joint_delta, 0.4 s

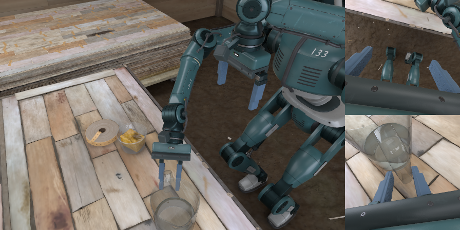R joints 95 2 -122 52 -39 21 -33, 666 96 806, 43 64 -63, 83 -55 1, 35. L joints 134 19 -112 74 -49 97 -130, 471 93 1069, 0 0 -100, 0 -100 0, 110. Torso joints 248. Camera 859 467 1438, -36 -66 -66, -88 48 0

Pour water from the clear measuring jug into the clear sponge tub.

R516491487527494506515499
